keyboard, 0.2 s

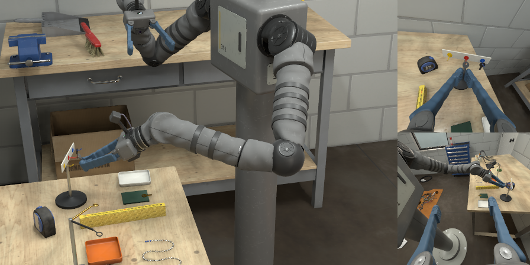R -161 701 2009, 32 42 -85, -93 -4 -37, 124. L -326 898 1610, -88 47 7, 7 0 100, 4. Camera 1023, -1 45 89, 100 1 0

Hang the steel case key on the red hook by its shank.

L> a3 f2 x4
